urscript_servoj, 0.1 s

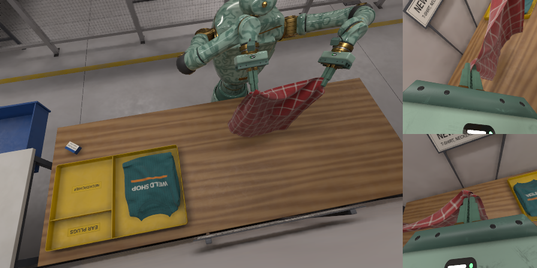R joints 120 30 -60 97 110 -131 -74, 564 -150 535, 81 1 -59, -1 -100 -3, 2. L joints 143 50 -103 101 126 -62 -14, 559 153 481, 61 -52 -59, -78 -26 -58, 2. Torso joints 289. Base. Camera 991 -414 1137, -42 6 -91, 18 98 -3
servoj([2.0947, 0.5161, -1.0445, 1.7012, 1.9236, -2.2808, -1.2866]) # right
rq_move(251) # right
servoj([2.4920, 0.8740, -1.7924, 1.7702, 2.1941, -1.0775, -0.2489]) # left
rq_move(251) # left
set_torso([0.289])
set_base([0.000, 0.000, 0.0000])

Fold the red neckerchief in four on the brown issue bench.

servoj([2.0768, 0.5281, -1.0335, 1.7170, 1.9498, -2.2986, -1.3980]) # right
rq_move(255) # right
servoj([2.5560, 0.8173, -1.8269, 1.7663, 2.1536, -1.1739, -0.1782]) # left
rq_move(254) # left
set_base([0.000, 0.000, -0.0001])
